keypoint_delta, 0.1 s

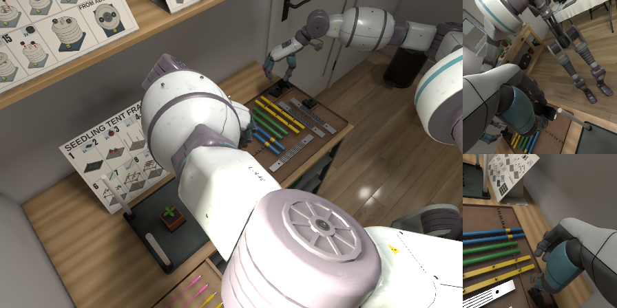R 188 847 976, -2 99 -10, -100 -2 4, 36, tips 21 29 153, 34 86 154, 10 86 154. L -4 622 473, 4 99 15, -100 4 -4, 21, tips 21 -37 153, 34 -77 155, 8 -78 154. Base. Camera 1003, -1 82 57, 100 1 0

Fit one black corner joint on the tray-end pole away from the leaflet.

R506535523498502517507502520t500500500i500499500 L518519510508501474478504469t504464486i496520492m500517492 B500500500
